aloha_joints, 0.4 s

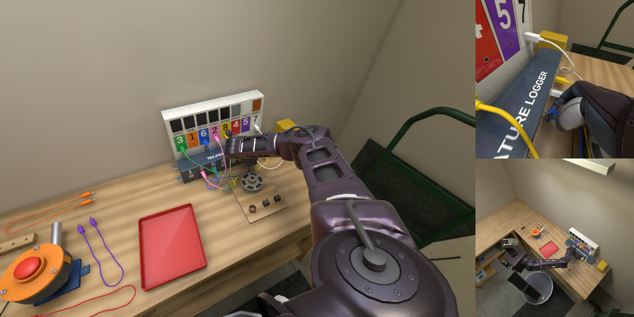R joints 68 49 -100 68 45 -67 160, 559 -402 42, 48 -2 -88, -31 -94 -15, 0, tips 14 33 103, 13 52 105, 6 38 53, -9 36 47, -19 35 43. Torso joints 762. Base. Head -37 46. Camera 115 -23 638, 56 -43 -71, -60 -80 1
[1.181, 0.855, -1.748, 1.186, 0.792, -1.174, 2.792, 0.00, 0.014, 0.033, 0.103, 0.013, 0.052, 0.105, 0.006, 0.038, 0.053, -0.009, 0.036, 0.047, -0.019, 0.035, 0.043, 0.762, 0.000, 0.000, 0.000, -0.644, 0.803]

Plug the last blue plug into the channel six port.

[1.181, 0.859, -1.748, 1.193, 0.789, -1.176, 2.798, 0.04, 0.014, 0.029, 0.103, 0.013, 0.055, 0.105, 0.006, 0.037, 0.053, -0.009, 0.036, 0.046, -0.019, 0.035, 0.043, 0.762, 0.000, 0.000, 0.000, -0.644, 0.803]
